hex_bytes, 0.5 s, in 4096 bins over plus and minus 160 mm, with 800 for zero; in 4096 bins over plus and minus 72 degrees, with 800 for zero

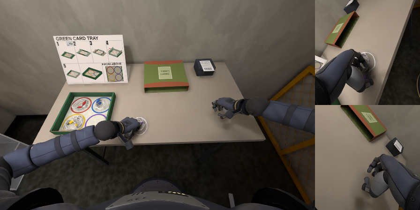R 320 592 370, 0 100 0, -37 0 93, 6, tips 17 32 106, 18 62 108, 7 43 74, -10 40 66, -21 39 59. L -119 639 276, 0 100 -1, -60 0 -80, 6, tips 18 -32 107, 18 -62 108, 6 -43 74, -10 -41 66, -22 -39 59. Base. Head 0 54. Camera 1461, 0 81 58, 100 0 0

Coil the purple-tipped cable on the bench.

800800800800800800EFC800800800800800800800800800800800800800800800802809829802801613EF3800800800800800800800800800800800800800800800800800800800800
